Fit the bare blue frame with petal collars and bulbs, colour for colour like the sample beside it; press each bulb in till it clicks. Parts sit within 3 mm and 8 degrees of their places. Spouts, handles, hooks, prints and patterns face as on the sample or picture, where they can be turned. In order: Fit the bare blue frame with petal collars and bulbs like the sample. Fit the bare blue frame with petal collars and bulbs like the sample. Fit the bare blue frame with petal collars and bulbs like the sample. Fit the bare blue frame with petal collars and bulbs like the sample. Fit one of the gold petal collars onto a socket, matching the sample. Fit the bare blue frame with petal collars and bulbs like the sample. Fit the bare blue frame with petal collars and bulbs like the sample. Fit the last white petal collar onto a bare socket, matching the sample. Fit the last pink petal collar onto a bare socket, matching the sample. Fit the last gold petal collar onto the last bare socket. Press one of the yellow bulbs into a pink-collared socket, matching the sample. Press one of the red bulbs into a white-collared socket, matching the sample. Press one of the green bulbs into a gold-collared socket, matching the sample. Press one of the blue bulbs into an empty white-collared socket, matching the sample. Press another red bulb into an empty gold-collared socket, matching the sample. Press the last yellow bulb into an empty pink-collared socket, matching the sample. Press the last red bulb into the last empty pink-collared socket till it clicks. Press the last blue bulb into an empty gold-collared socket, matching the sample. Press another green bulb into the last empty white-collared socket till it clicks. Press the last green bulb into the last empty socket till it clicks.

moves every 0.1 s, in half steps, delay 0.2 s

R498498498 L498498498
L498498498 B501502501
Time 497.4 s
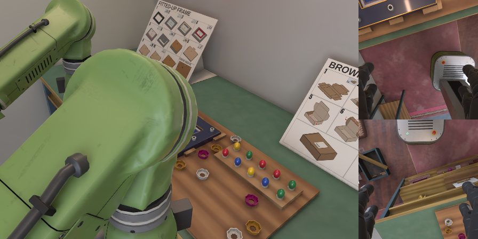C534 R491592291500600500464500593126t518426647i518574647m482574647r482426647e444558236 L448606389500600500535500406126t518574647i518426647m482426647r482574647e406564328

B505508505
B510517511
B515526516
R501502510 B519534520
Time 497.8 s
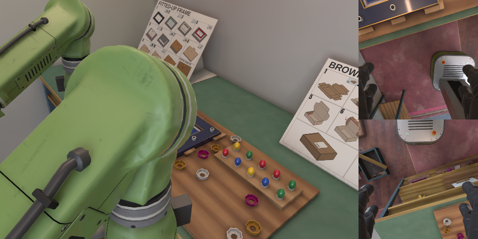C534 R491592294500600501463499593126t518426647i518574647m482574647r482426647e445557240 L446605392500600501537501407126t518574647i518426647m482426647r482574647e406564332

B523541525
B527547529
B530552532
B531556534
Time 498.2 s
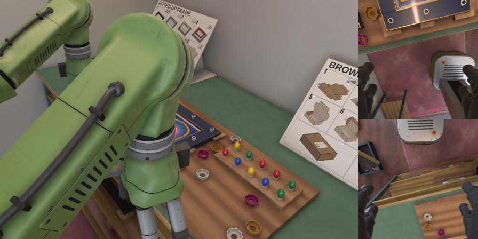C534 R491592321500600500456500590126t518426647i518574647m482574647r482426647e449558263 L440606416500600500543500410126t518574647i518426647m482426647r482574647e404564351

B532559536
B534561537
B534561537
B533560537
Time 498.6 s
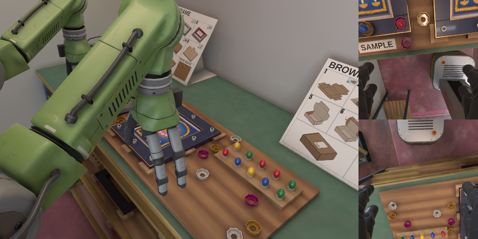C534 R488592359500600500447500585126t518426647i518574647m482574647r482426647e453558297 L427605448500600500553500415126t518574647i518426647m482426647r482574647e398564379

B532559536
B531555534
B529551531
B525545528
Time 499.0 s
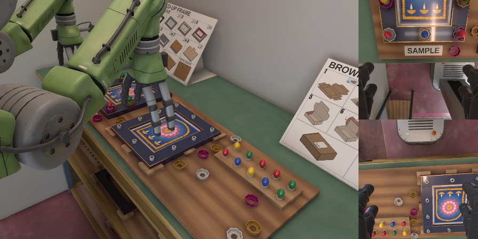C534 R481592397500600500439500579126t518426647i518574647m482574647r482426647e452557331 L410606479500600500561500421126t518574647i518426647m482426647r482574647e389564407

B522539524
B518531519
B514523514
B509515509
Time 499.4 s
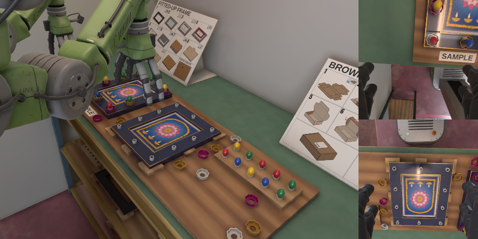C534 R473592422500600500433500574126t518426647i518574647m482574647r482426647e450557353 L397606499500600500567500426126t518574647i518426647m482426647r482574647e381564425

B504506504
hold
hold
hold
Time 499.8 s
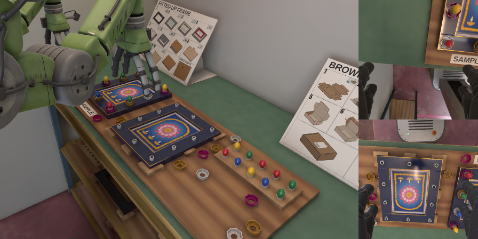C534 R472592428500600500432500573126t518426647i518574647m482574647r482426647e449558359 L394606503500600500568500427126t518574647i518426647m482426647r482574647e379564429

hold
hold
hold
hold
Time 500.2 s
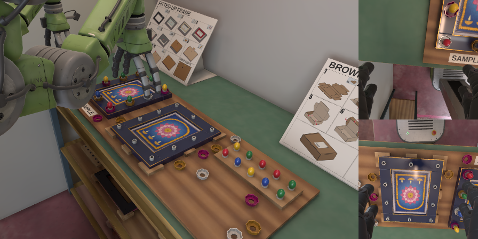C534 R472592427500600500432500573126t518426647i518574647m482574647r482426647e449558359 L394606502500600500568500427126t518574647i518426647m482426647r482574647e380564430

hold
hold
R486498503500498500500t500505500i500495500m500495500r500505500 L491498507500496500500
R471500513500494500500t500510500i500490500m500490500r500510500 L476498523500492500500
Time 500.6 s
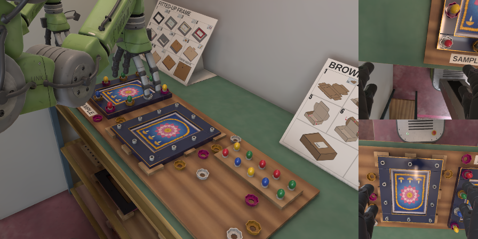C534 R472592427500600500432500573126t518426647i518574647m482574647r482426647e449558359 L394606502500600500568500427126t518574647i518426647m482426647r482574647e380564430

R449500528500486500500t500512500i500489500m500489500r500511500 L451500527500484500500
R428500538500478500500t500510500i500489500m500489500r500511500 L432500523500478500500
R414498543500470500500t500507500i500489500m500489500r500511500 L437500513500480500500
R410502542500464500500t500505500i500489500m500489500r500511500 L454498503502486500500
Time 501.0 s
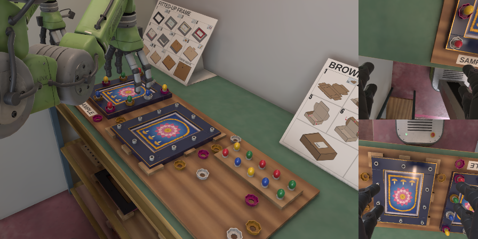C534 R462593433500600500425500566107t518439647i518562647m482562647r482438647e448558362 L385606507500600499576499435126t518574647i518426647m482426647r482574647e378563434

R410512542502460502500t500505500i500489500m500489500r500511500 L477496496
R416526539502460502500t500506500i500491500m500491500r500509500
R433548531502466502500t500507500i500496500m500496500r500504500e482522524
R452562523502472502500t500508500i500497500m500497500r500503500e487520509
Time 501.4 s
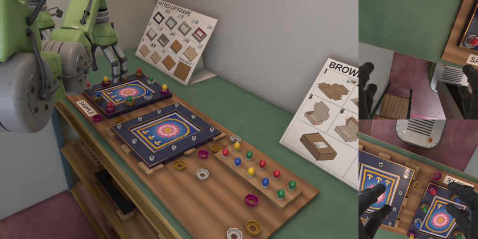C534 R443595442501600499410501543087t518446647i518549647m482549647r482451647e444559370 L379606508500600500580500440126t518574647i518426647m482426647r482574647e377563434

R473560513502482502500t500499500i500495500m500495500r500505500
R488546503502490502500t500507500i500482498m500482498r500518498 L500498498
R498524498t500501500i500500499m500500499r500500499
Rt500508500i500495500m500495500r500505500
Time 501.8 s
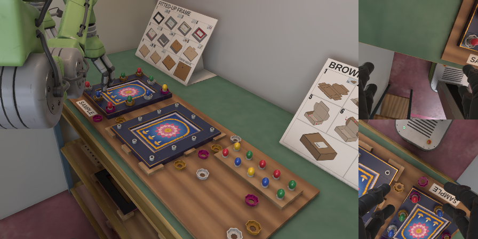C534 R436607446500600499404501529075t518450647i518542647m482542647r482458647e442564372 L379606508500600500580500439126t518574647i518426647m482426647r482574647e377563434

Rt500500499i500509501m500509501r500491501 L500498496
R500500496500498500500i500506500m500506500r500494500
Ri500506500m500506500r500494500
Rt500499500
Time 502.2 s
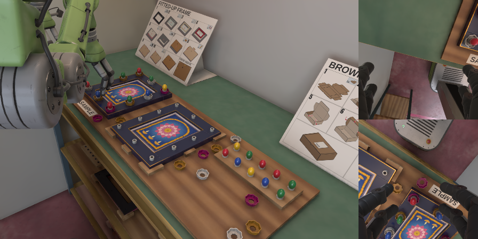C534 R436608446500600500404500528072t518455646i518543647m482543647r482457647e442565371 L379606508500600500580500439126t518574647i518426647m482426647r482574647e377563434

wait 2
R502498496
L499496494
R500498496
hold
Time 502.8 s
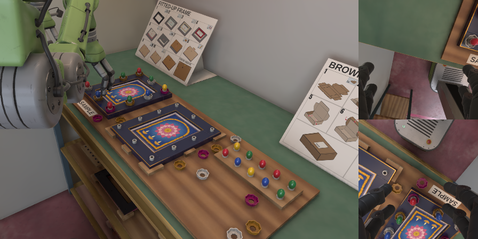C534 R436608446500600500404500528076t518454646i518546647m482546647r482454647e442565371 L379606508500600500580500439126t518574647i518426647m482426647r482574647e377563434

hold
hold
R494502501t500506500i500495500m500495500r500505500
R488510505500502500500t500512500i500489500m500489500r500511500
R488532505500504500500t500512500i500488500m500488500r500512500
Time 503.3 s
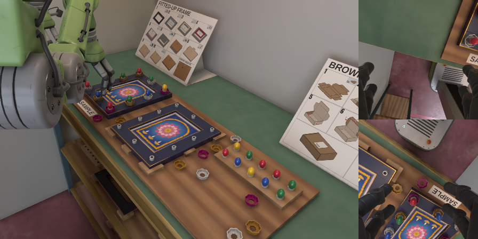C534 R436608446500600500404500528076t518454646i518546647m482546647r482454647e442565372 L379605508500600500580500439126t518574647i518426647m482426647r482574647e377563433

R492552503500506500500t500512500i500488500m500488500r500512500
R496570500502508500500t500501500i500498500m500498500r500502500
R498578500502510500500t500507499i500490498m500490498r500510498
R498574496502508500500t500502500i500498500m500498500r500502500
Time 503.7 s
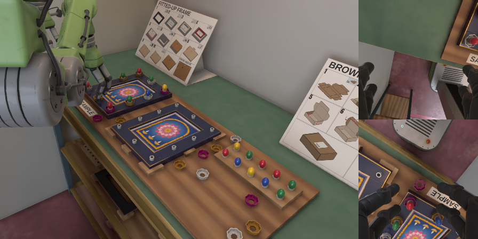C534 R434617447500600499405500531049t518468647i518533647m482533647r482467647e441570372 L379605508500600500580500439126t518574647i518426647m482426647r482574647e377563433

R498560496502506500500t500505500i500495500m500495500r500505500
R500542498t500505499i500492499m500492499r500508499
R500526498t500514496i500479494m500479494r500521494
R500512498t500502500i500497500m500497500r500503500
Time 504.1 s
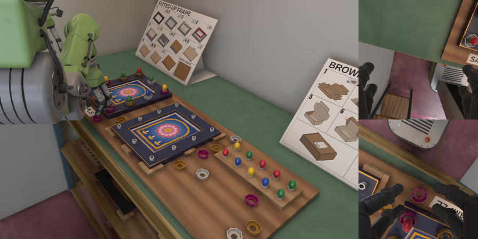C534 R433632447501600500407501536041t518472646i518529646m482529646r482471646e441576371 L379605508500600500580500439126t518574647i518426647m482426647r482574647e377563433

Rt500496502i500506502m500506502r500494502
Ri500511503m500511503r500489503
Rt500496501
R500500496
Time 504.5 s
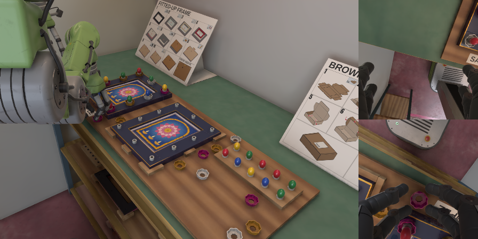C534 R433634448501600500407500536032t518475646i518523646m482523646r482477646e441577371 L379605508500600500580500439126t518574647i518426647m482426647r482574647e377563433

R500510496
R500520496500502502500
R500524498
R500522498500500500500t500503500i500498500m500498500r500502500
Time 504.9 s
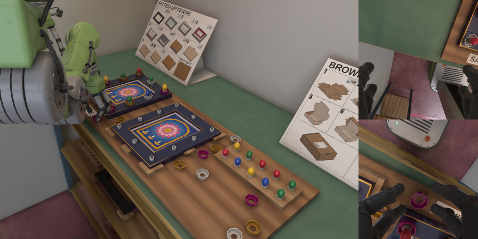C534 R433636447500600500407500537038t518473647i518527646m482527646r482473646e441577371 L379605508500600500580500439126t518574647i518426647m482426647r482574647e377563433

R502514498t500501500i500499500m500499500r500501500
R500508498t500501500i500498500m500498500r500501500
Rt500503500i500496500m500496500r500504500
R500500496t500502500i500499500m500499500r500501500
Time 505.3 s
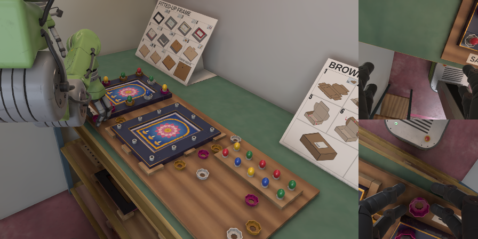C534 R433640447500600500407500537036t518474647i518526646m482526646r482474646e441578371 L379605508500600500580500439126t518574647i518426647m482426647r482574647e377563433

R502494496t500502500i500499500m500499500r500501500
R502490498t500501500i500499500m500499500r500501500
R502478498m500498500
R506466497t500501500m500499500
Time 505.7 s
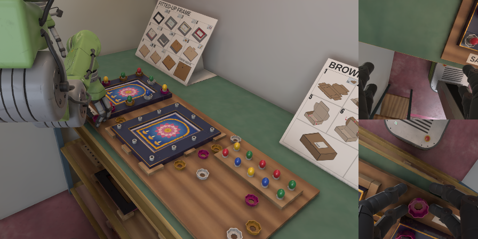C534 R433639447500600500407500537031t518477647i518524646m482524646r482476646e442578371 L379605508500600500580500439126t518574647i518426647m482426647r482574647e377563433

R524454495500502500500t500501500i500499500m500499500r500501500
R545450491
R573460488500504500500e519482492
R593476486
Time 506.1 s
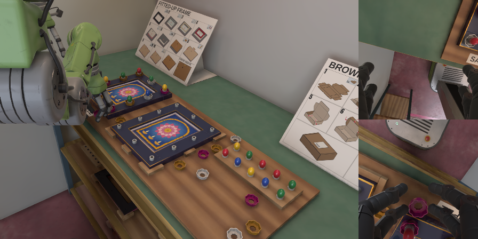C534 R437632447500600500407500538029t518478647i518523646m482523646r482477646e443576370 L379605508500600500580500439126t518574647i518426647m482426647r482574647e377563433

R599490485500504500500 L502498498
R597500486
R585502489500504498500
R567504491r500501500
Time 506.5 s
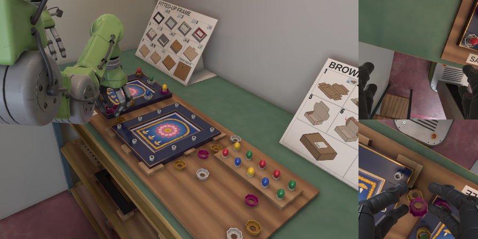C534 R456628445499600500408499540028t518478647i518522646m482523646r482477646e448574368 L379605508500600500580500439126t518574647i518426647m482426647r482574647e377563433

R545506491500502498500
R527506493
R512504495
R504502496
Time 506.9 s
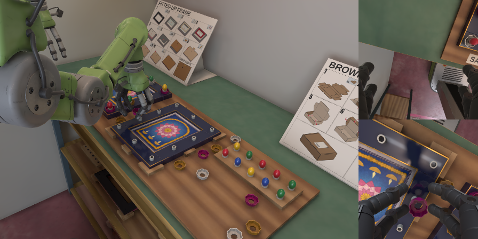C534 R469629443499600500409500542028t518478647i518522646m482523646r482477646e451574369 L379605508500600500580500439126t518574647i518426647m482426647r482574647e377563433

hold
hold
R498508500
R498516500
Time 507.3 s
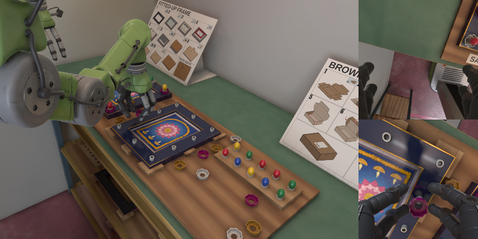C534 R470629443500600500409500542028t518478647i518522646m482523646r482477646e451574369 L379605508500600500580500439126t518574647i518426647m482426647r482574647e377563433

R500518500
R500516500
R500514498
R500510496t500496500i500503500m500503500r500497500
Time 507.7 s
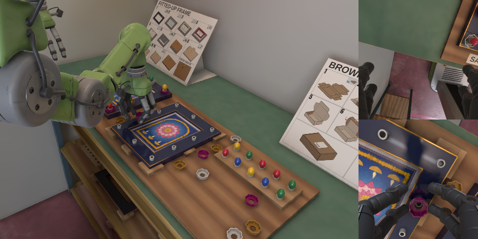C534 R470633443500600500409500542028t518478647i518522646m482523646r482477646e451575369 L379605508500600500580500439126t518574647i518426647m482426647r482574647e377563433

R500506496t500495500i500505500m500504500r500495500
R500504498
hold
Rr500499500
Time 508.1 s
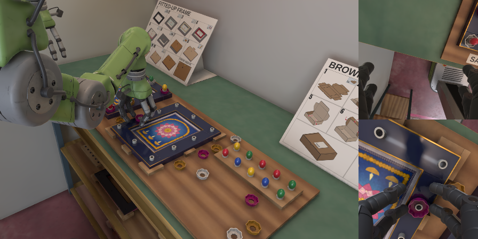C534 R470635443500600500409500542036t518474647i518526646m482526646r482474646e451576369 L379605508500600500580500439126t518574647i518426647m482426647r482574647e377563433

Rm500501500
hold
R500498496
R500496496
R500492496
R502482496500498500500
R505474491500496500500
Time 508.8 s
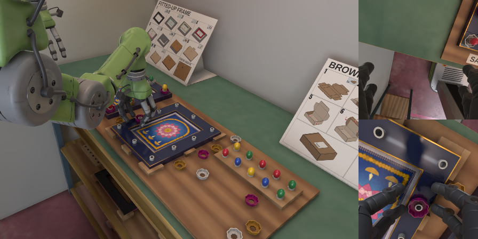C534 R470634443500600500409500542038t518473647i518527646m482527646r482473646e451576369 L379605508500600500580500439126t518574647i518426647m482426647r482574647e377563433

R519474472500488500500
R533478452500478500500
R542486439500470500500
R544492437500464500500
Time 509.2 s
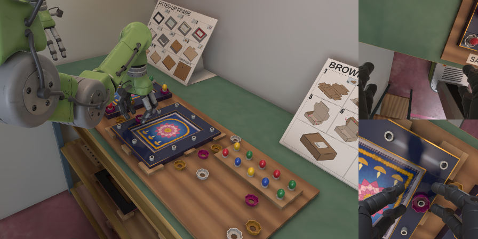C534 R473630440500600500407500536038t518473647i518527646m482527646r482473646e451575365 L379606508500600500580500439126t518574647i518426647m482426647r482574647e377563433

R542498441498462500500
R540498445498462498500
R537500450500462498500
R535500454500462500500
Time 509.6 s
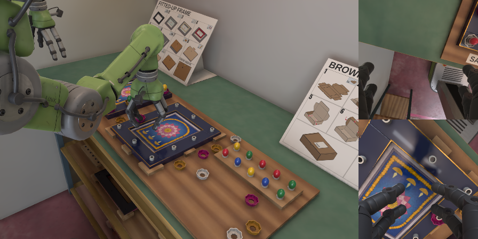C534 R482628427500600500401500510038t518473647i518527646m482527646r482473646e450574357 L379605508500600500580500439126t518574647i518426647m482426647r482574647e377563433

R535500454500462500500
R535498454500462498500
R534498456500462498500
R534498456498462498500
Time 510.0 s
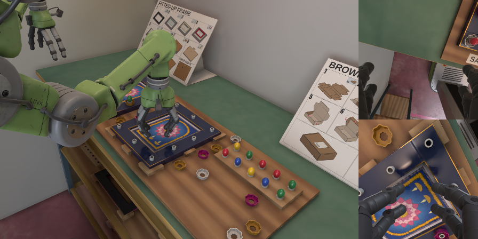C534 R490628418500600500402500482038t518473647i518527646m482527646r482473646e449573352 L379605508500600500580500439126t518574647i518426647m482426647r482574647e377563433

R535500454498462500500
R537502452500462500500
R539502450500462498500
R538504446500462498500
